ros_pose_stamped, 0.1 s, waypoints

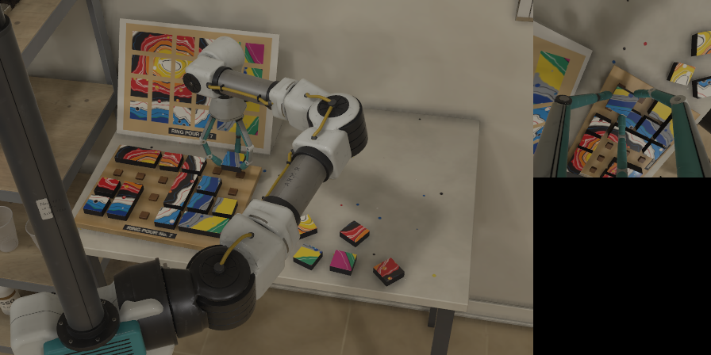R 638 -343 82, 0 0 -100, -85 53 1, 50, tips 0 -29 199, 28 16 199, -28 16 199. Base. Camera -718 -135 1356, 70 -15 -70, -26 -96 -6
pose: {position: {x: 0.6376, y: -0.3427, z: 0.0822}, orientation: {x: 0.487, y: -0.873, z: -0.003, w: 0.001}}
gripper: {position: 0.0495}
thumb: {thumb_x: 0.0000, thumb_y: -0.0288, thumb_z: 0.1989}
index: {index_x: 0.0280, index_y: 0.0158, index_z: 0.1994}
middle: {middle_x: -0.0284, middle_y: 0.0160, middle_z: 0.1994}
base: {forward: 0.0000, left: 0.0000, turn_left: 0.000}

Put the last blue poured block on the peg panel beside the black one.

pose: {position: {x: 0.6652, y: -0.3131, z: 0.0751}, orientation: {x: 0.480, y: -0.877, z: 0.001, w: 0.000}}
gripper: {position: 0.0350}
thumb: {thumb_x: 0.0000, thumb_y: -0.0252, thumb_z: 0.1979}
index: {index_x: 0.0181, index_y: 0.0130, index_z: 0.1973}
middle: {middle_x: -0.0174, middle_y: 0.0135, middle_z: 0.1974}
base: {forward: -0.0004, left: 0.0004, turn_left: 0.000}
